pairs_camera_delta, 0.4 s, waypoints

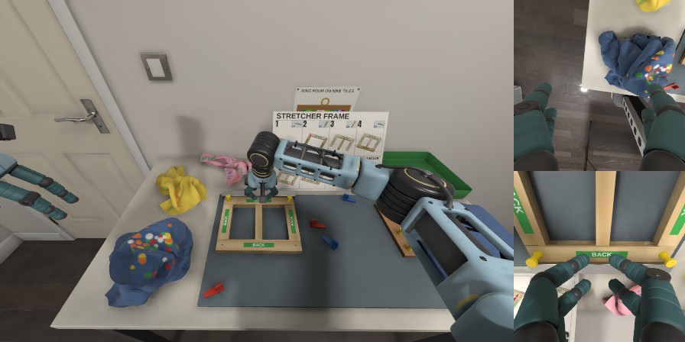R 13 72 634, -2 56 83, -100 0 -3, 22, tips 19 -19 131, 19 19 131, -19 20 131, -19 -19 131. L -417 69 335, 0 75 66, 99 -10 11, 112, tips 19 66 131, 19 -66 131, -19 -66 131, -19 66 131. Base. Camera 1357, 0 -75 -66

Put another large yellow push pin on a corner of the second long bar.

R: position x=+156 y=+24 z=-26 rotation rx=-0.6 ry=+0.8 rz=+0.0 grip=+1 thumb thumb_x=+0 thumb_y=+0 thumb_z=+0 index index_x=+0 index_y=+1 index_z=+0 middle middle_x=+0 middle_y=+0 middle_z=+0 ring ring_x=+0 ring_y=-1 ring_z=+0 | L: position x=+0 y=+0 z=+0 rotation rx=+0.0 ry=-0.1 rz=+0.1 | base forward=+0 left=+0 turn_left=+0.0
